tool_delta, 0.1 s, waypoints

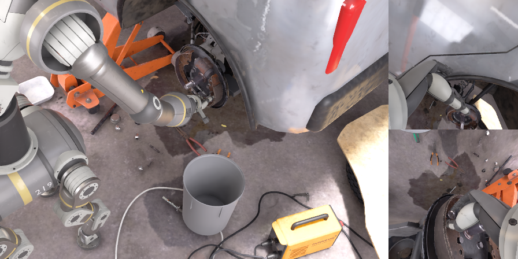R 123 1454 1263, 73 13 67, -40 88 26, 11, tips 12 23 104, 13 57 105, 5 37 62, -9 34 56, -18 33 50. L -267 1065 1419, 94 26 -24, -24 -3 -97, 81, tips 13 10 103, 18 -89 104, 3 -89 105, -11 -90 102, -24 -88 86. Camera 1915, 3 79 61, 100 -4 0

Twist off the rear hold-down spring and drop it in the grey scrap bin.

R500501500501500498494t500504500i500496500m500500500r500500500l500500499 L500500500500500500500
